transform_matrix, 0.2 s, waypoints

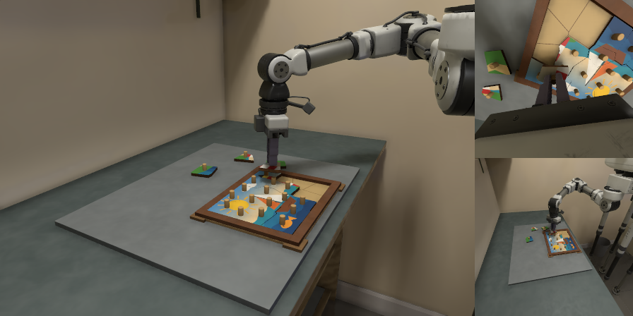R 627 -87 86, 1 0 -100, -61 79 -1, 10. Base. Camera 294 650 390, 48 -81 -35, -86 -50 -1
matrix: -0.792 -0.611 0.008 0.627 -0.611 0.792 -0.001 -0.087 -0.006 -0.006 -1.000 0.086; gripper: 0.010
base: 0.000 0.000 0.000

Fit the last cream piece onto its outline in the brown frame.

matrix: -0.797 -0.605 0.003 0.606 -0.605 0.797 -0.004 -0.110 0.000 -0.005 -1.000 0.081; gripper: 0.000
